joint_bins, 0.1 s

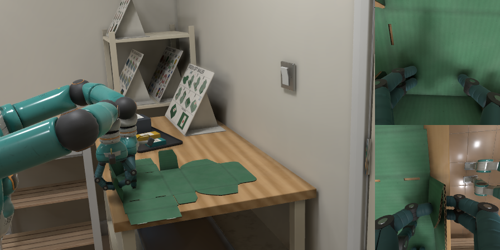R joints 130 56 -86 109 -74 82 80, 458 -62 34, 1 1 -100, -100 1 -1, 9, tips 0 -16 129, 12 10 130, -12 10 130. L joints 126 47 -84 92 -77 85 -20, 517 42 18, 0 0 -100, -2 -100 0, 70, tips 0 44 144, 12 -43 145, -12 -43 145. Torso joints 371. Base. Camera 390 -1341 539, 22 94 -25, 97 -24 -6

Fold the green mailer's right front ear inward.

133 129 132 124 134 135 125 24 128 127 128 128 129 128 128 129 128 128 128 128 128 128 128 128 138 128 128 128 128 128 128 128 128 128 128 128 128 128
